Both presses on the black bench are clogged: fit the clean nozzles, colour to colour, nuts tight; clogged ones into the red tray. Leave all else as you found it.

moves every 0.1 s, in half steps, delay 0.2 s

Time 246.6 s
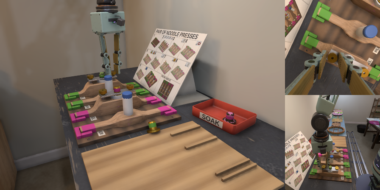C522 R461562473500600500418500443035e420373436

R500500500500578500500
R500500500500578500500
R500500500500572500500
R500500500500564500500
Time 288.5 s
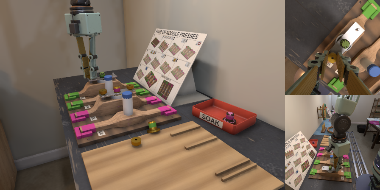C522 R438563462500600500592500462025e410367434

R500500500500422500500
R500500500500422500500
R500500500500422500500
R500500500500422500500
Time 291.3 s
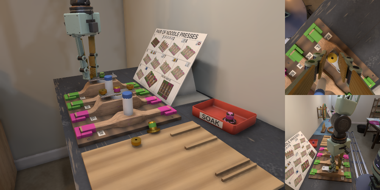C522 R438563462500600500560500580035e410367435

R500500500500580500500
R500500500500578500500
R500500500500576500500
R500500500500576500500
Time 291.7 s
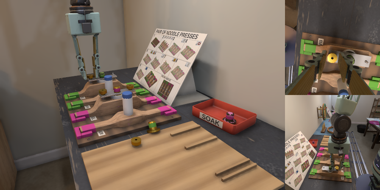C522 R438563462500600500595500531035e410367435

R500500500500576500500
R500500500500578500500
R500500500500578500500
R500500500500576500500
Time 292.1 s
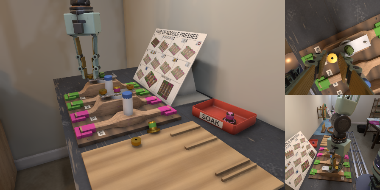C522 R438563462500600500596500472035e410367435

R500500500500576500500
R500500500500578500500
R500500500500580500500
R500500500500578500500
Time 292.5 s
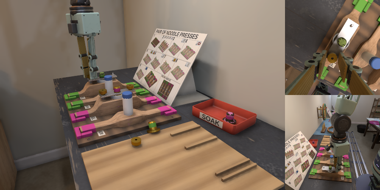C522 R438563462500600500563500422035e410367435

R500500500500578500500
R500500500500578500500
R500500500500576500500
R500500500500576500500
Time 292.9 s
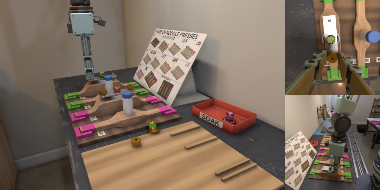C522 R438563462500600500507500400035e410367435

R500500500500578500500
R500500500500578500500
R500500500500576500500
R500500500500578500500
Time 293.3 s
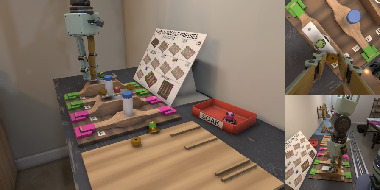C522 R438563462500600500449500414035e410367435

R500500500500580500500
R500500500500578500500
R500500500500576500500
R500500500500578500500
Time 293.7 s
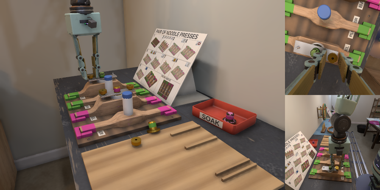C522 R438563462500600500409500458035e410367435

R500500500500578500500
R500500500500572500500
R500500500500564500500
R500500500500542500500
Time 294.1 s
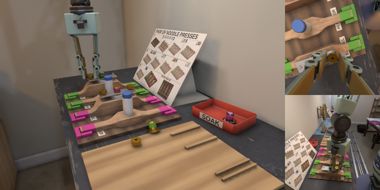C522 R438563462500600500401500516035e410367434

R500500500500516500500
hold
R500500500500500500481
hold
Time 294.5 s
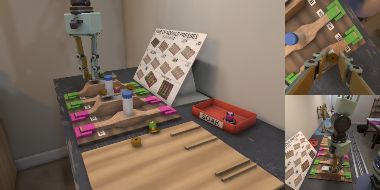C522 R438563462500600500406500535035e410367434

hold
hold
hold
hold
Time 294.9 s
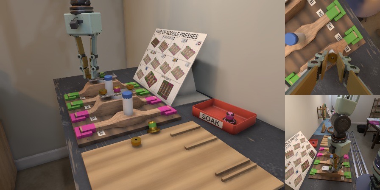C522 R438563462500600500406500535025e410367434

R500500500500472500500
R500500500500444500500
R500500500500432500500
R500500500500426500500
R500500500500424500500
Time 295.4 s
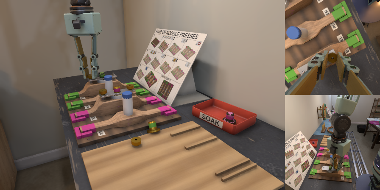C522 R438563462500600500400500508025e410367435

R500500500500424500500
R500500500500422500500
R500500500500422500500
R500500500500422500500
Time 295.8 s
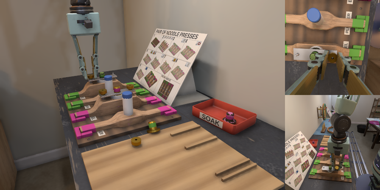C522 R438562462500600500413500451025e410367435

R500500500500420500500
R500500500500420500500
R500500500500422500500
R500500500500424500500
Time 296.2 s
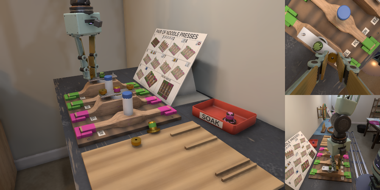C522 R438562462500600500458500409025e410367435

R500500500500424500500
R500500500500422500500
R500500500500422500500
R500500500500424500500
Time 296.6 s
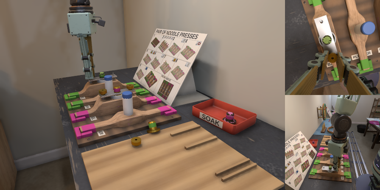C522 R438562462500600500516500401025e410367435

R500500502500424500500
R500500502500422500500
R502500500500420500500
R502500500500420500500
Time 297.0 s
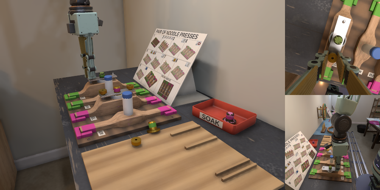C522 R438562462500600500569500428025e410367435

R500500500500422500500
R500500500500424500500
R500500500500424500500
R500500500500422500500
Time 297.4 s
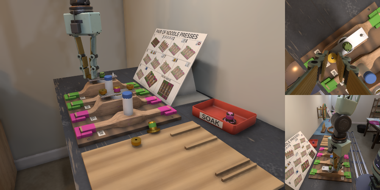C522 R438562462500600500598500481025e410367434

R500500500500422500500
R500500500500424500500
R500500500500424500500
R500500500500422500500
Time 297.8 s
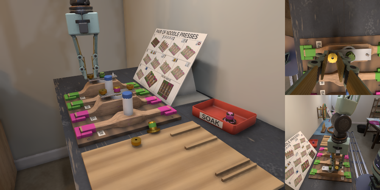C522 R438562462500600500592500539025e410367434

R500500500500422500500
R500500500500420500500
R500500500500420500500
R500500500500422500500
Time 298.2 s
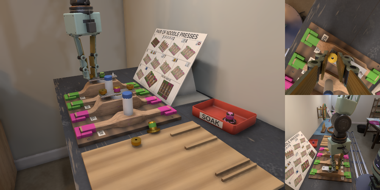C522 R438562462500600500553500585025e410367434

R500500500498422500500
R500500500500424500500
R500500500500428500500
R500500500500434500510
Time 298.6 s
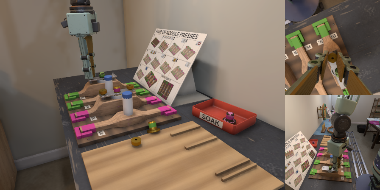C522 R438562462500600500495500600025e410367434

R500500500500456500500
R500500500500484500500
hold
hold
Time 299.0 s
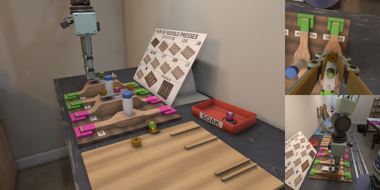C522 R438562462500600500456500590029e410367434

R500500500500518500500
R500500500500544500500
R500500500500564500500
R500500500500574500500
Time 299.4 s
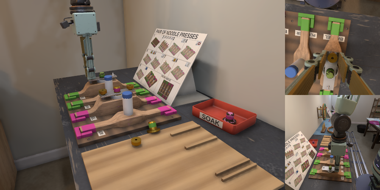C522 R438562462500600500465500594035e410367434

R500500500500578500500
R500500500500578500500
R500500500500578500500
R500500500500578500500
